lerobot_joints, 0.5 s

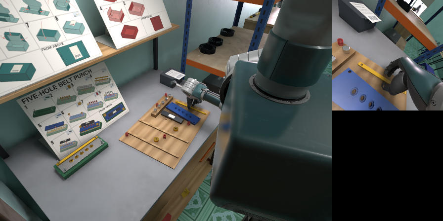R joints -25 30 34 96 1 -80 82, 235 -606 30, 5 -1 -100, -23 -97 0, 23, tips 15 28 124, 23 66 126, 7 66 126, -10 40 66, -22 39 59. Torso joints 813. Base. Camera 141 264 736, 20 -73 -66, -96 -29 3
{"j1.pos": -25.0, "j2.pos": 30.1, "j3.pos": 34.2, "j4.pos": 96.0, "j5.pos": 1.4, "j6.pos": -80.0, "j7.pos": 82.5, "grip.pos": 24, "thumb_x.pos": 14.6, "thumb_y.pos": 27.8, "thumb_z.pos": 124.3, "index_x.pos": 23.5, "index_y.pos": 65.7, "index_z.pos": 125.6, "middle_x.pos": 6.7, "middle_y.pos": 65.6, "middle_z.pos": 125.6, "ring_x.pos": -10.1, "ring_y.pos": 40.4, "ring_z.pos": 65.8, "little_x.pos": -21.7, "little_y.pos": 38.9, "little_z.pos": 59.3, "t1.pos": 813.2, "forward.pos": 0.0, "left.pos": 0.0, "turn_left.pos": 0.0}

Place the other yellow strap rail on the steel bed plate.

{"j1.pos": -24.7, "j2.pos": 29.7, "j3.pos": 33.6, "j4.pos": 94.6, "j5.pos": 0.8, "j6.pos": -78.7, "j7.pos": 82.8, "grip.pos": 17, "thumb_x.pos": 14.6, "thumb_y.pos": 31.8, "thumb_z.pos": 124.3, "index_x.pos": 23.5, "index_y.pos": 61.2, "index_z.pos": 125.6, "middle_x.pos": 6.6, "middle_y.pos": 61.5, "middle_z.pos": 125.4, "ring_x.pos": -10.1, "ring_y.pos": 40.5, "ring_z.pos": 65.5, "little_x.pos": -21.5, "little_y.pos": 39.3, "little_z.pos": 58.8, "t1.pos": 813.3, "forward.pos": 0.0, "left.pos": -0.1, "turn_left.pos": 0.0}
